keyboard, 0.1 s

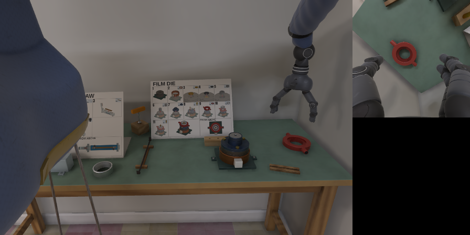R 499 425 965, -2 100 -1, -72 -1 69, 139, tips 0 -82 176, 15 80 178, -15 80 178. Base. Camera 1410, -2 41 91, 100 4 0

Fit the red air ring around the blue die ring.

> d13 f22 w1 q1
